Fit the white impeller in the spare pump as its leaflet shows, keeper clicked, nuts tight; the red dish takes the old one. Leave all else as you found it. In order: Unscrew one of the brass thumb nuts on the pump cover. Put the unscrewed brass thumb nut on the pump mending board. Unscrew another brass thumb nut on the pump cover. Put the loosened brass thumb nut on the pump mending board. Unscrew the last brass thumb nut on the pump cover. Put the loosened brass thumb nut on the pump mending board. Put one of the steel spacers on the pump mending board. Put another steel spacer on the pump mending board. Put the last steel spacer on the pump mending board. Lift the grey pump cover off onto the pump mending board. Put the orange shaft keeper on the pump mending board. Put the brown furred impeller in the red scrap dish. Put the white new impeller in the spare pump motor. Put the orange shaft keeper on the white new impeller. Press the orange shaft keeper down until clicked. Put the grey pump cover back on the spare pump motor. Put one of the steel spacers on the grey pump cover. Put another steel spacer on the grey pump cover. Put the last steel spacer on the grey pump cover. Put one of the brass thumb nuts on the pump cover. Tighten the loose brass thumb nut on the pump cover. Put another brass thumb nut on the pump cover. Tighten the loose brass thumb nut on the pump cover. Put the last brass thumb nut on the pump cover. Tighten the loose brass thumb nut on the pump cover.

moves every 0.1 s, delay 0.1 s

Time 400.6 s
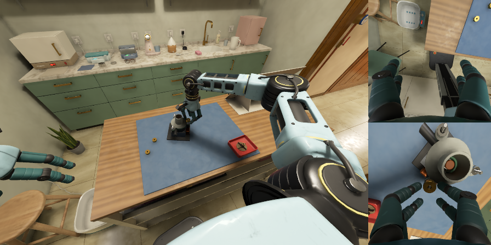C547 R508617370500600500429500571029t518478631i519523631m481522631r481478631e571551327 L417572272500600500588500547112t519566631i519434631m481434631r481566631e380530206 E472547

hold
hold
Rt500505500i500494500m500495500r500506500
R501499499500501500500
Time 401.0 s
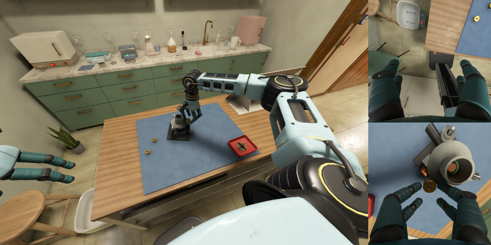C547 R508617370500600500427500568027t518479631i519522631m481522631r481478631e571551327 L417572272500600500588500547112t519566631i519434631m481434631r481566631e380530206 E472547

R501499499500502500500t500505500i500494500r500506500
Rt501500500i500495500m500495500r500505500
R501499499500502500500t500503499i500494498m500496499r500505498
R501500498500506500500t500508497i500487495m500490496r500511495
